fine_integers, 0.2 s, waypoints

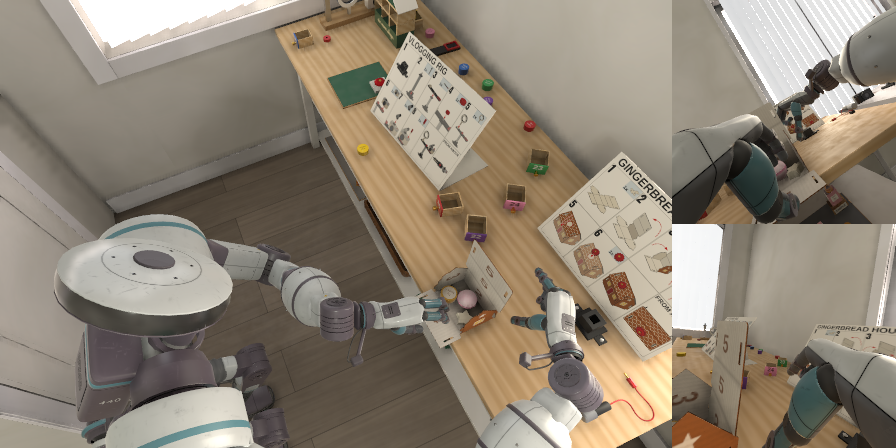R 900 -122 855, 2 66 -75, 68 54 49, 79, tips 21 -9 153, 21 125 154, 9 54 93. L 655 -81 817, 60 -13 -79, -78 9 -61, 56, tips 22 -20 153, 30 -96 154, 6 -96 154. Base. Camera 392 -378 1915, 11 52 -85, 94 -34 -9
90019,-12209,85498,-10111,-25388,-9715,7864,2137,-946,15299,2107,12489,15421,854,5427,9288,65544,-8144,81735,-17427,19985,-7343,5611,2155,-1975,15298,2991,-9603,15430,563,-9649,15416,0,0,0

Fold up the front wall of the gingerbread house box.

90470,-9689,85295,-10773,-24633,-9630,7826,2140,-873,15299,2111,12472,15453,855,5424,9362,65492,-8462,80529,-18749,18618,-7127,5578,2164,-1942,15302,2993,-9586,15428,561,-9720,15417,13,-29,3
